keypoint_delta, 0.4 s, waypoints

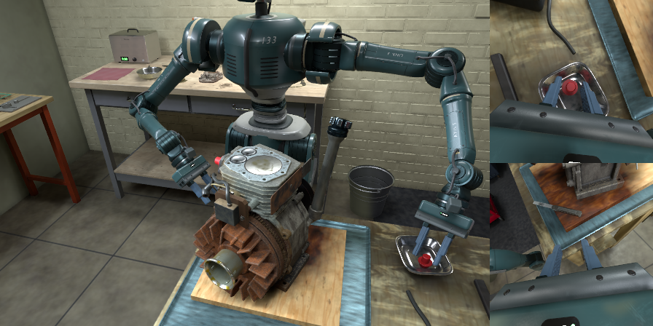R -132 633 860, 60 68 -42, -58 1 -81, 38. L 407 644 602, -41 81 -41, -70 0 71, 36. Base. Camera 697, -2 52 86, 100 5 0

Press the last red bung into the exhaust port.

R500500500 L500500500526500475476500526 B500500500
